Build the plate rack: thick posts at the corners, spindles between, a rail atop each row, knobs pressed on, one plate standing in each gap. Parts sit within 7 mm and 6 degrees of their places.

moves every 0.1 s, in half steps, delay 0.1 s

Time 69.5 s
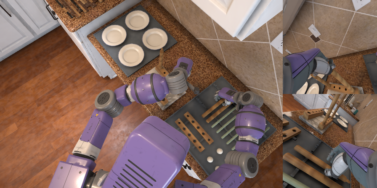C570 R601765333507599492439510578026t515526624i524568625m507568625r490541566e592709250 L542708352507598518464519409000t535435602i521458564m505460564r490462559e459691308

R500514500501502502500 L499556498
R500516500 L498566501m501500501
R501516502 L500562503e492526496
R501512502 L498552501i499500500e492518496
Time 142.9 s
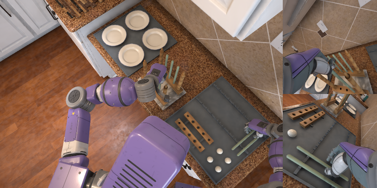C570 R636765288518596478441528576022t515528625i523565625m506566625r490541566e608690223 L514704343506598518464519409000t535435602i521458563m505460564r490462559e430688311

hold
R500504500 L500514500499500498500
R500508500 L499530498e489512498
R500512500498500501500 L497544500
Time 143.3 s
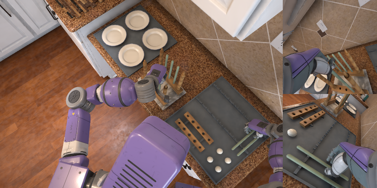C570 R636765288518596478441529576022t515528625i523565625m506566625r490541566e608690223 L514706343507598518465519408000t535435602i521458563m505460564r490462559e430689311

R500514500 L497548500
R500514500 L500554500
R501514502 L500554500
R501516502 L500558500i500500501
